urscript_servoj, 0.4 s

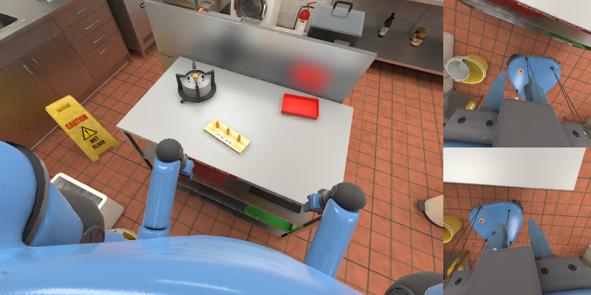R joints 14 -16 132 2 -110 -15, 333 -274 1033, 10 0 -100, 3 -100 0, 38. L joints 2 -11 128 1 -111 -6, 366 221 1034, 9 -1 -100, -8 -100 0, 38. Torso joints 845. Base. Camera 95 14 1755, 50 11 -86, 21 -98 0
servoj([0.2491, -0.2745, 2.2953, 0.0278, -1.9282, -0.2660]) # right
rq_move(152) # right
servoj([0.0273, -0.1962, 2.2346, 0.0115, -1.9458, -0.1016]) # left
rq_move(152) # left
set_torso([0.845])
set_base([0.000, 0.000, 0.0000])

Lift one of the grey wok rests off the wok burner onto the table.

servoj([0.1141, -0.2157, 2.4181, 0.0632, -1.8809, -0.1700]) # right
servoj([0.1188, -0.0562, 2.2830, 0.1150, -1.9335, -0.3004]) # left
